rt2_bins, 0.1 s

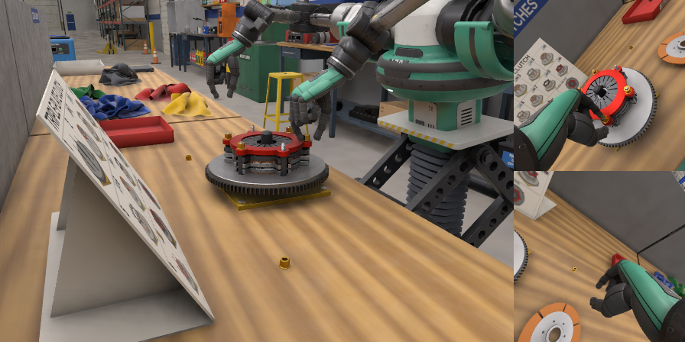R 450 -291 160, -1 0 -100, 99 -17 -1, 9, tips 15 29 125, 15 64 126, 6 43 74, -10 40 66, -22 39 60. L 376 47 120, -2 0 -100, -93 35 2, 9, tips 15 -30 124, 15 -64 125, 7 -44 70, -10 -40 64, -22 -40 57. Base. Camera 796 820 342, -35 -88 -32, -93 37 -1

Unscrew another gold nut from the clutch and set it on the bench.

0 128 128 128 128 128 128 229 128 128 128 128 128 128 128 128 128 128 128 128 128 128 128 128 128 128 127 126 97 230 128 128 128 128 128 128 128 128 128 128 128 128 128 128 128 128 128 128
